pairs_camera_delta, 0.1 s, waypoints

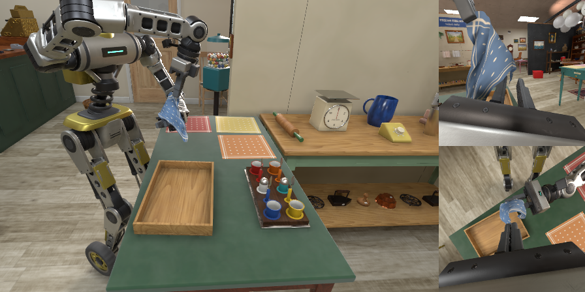R -143 -179 805, -34 79 51, 26 -44 86, 2. L -209 -79 871, -18 29 -94, -96 14 23, 22. Base. Camera 543, 4 -89 -46

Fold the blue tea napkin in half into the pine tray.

R: rotation rx=+0.0 ry=+0.7 rz=+0.3 grip=-2 | L: position x=+1 y=-4 z=+0 rotation rx=+0.5 ry=+0.4 rz=+0.2 | base forward=+0 left=+0 turn_left=+0.0
